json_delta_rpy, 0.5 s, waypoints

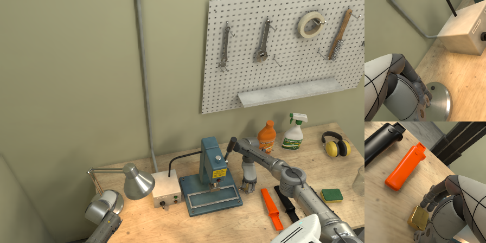R 675 -174 24, 1 13 -99, -99 14 0, 47, tips 13 19 134, 26 81 135, 6 83 135, -11 44 71. L 648 510 140, 16 6 -98, -89 45 -11, 0, tips 22 -48 87, 19 -50 134, 7 -47 80, -11 -43 71. Camera -194 399 1560, 66 -17 -73, -24 -97 1

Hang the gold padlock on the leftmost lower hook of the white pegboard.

{"right": {"position": {"x": 1.3, "y": 0.3, "z": -7.3}, "rotation": {"roll": -0.4, "pitch": -0.2, "yaw": 0.1}, "grip": 0.20, "thumb": {"thumb_x": 2.7, "thumb_y": 26.3, "thumb_z": -5.6}, "index": {"index_x": -1.9, "index_y": -17.0, "index_z": -2.9}, "middle": {"middle_x": 0.0, "middle_y": -17.1, "middle_z": -3.8}, "ring": {"ring_x": 0.0, "ring_y": 0.0, "ring_z": -3.0}}, "left": {"position": {"x": -0.7, "y": 0.0, "z": -0.1}, "rotation": {"roll": 0.4, "pitch": -0.3, "yaw": -0.1}, "thumb": {"thumb_x": 0.4, "thumb_y": -0.6, "thumb_z": 0.9}, "index": {"index_x": -0.4, "index_y": -1.1, "index_z": 0.7}, "middle": {"middle_x": 0.1, "middle_y": 0.8, "middle_z": 0.9}, "ring": {"ring_x": 0.0, "ring_y": 0.0, "ring_z": -0.1}}}
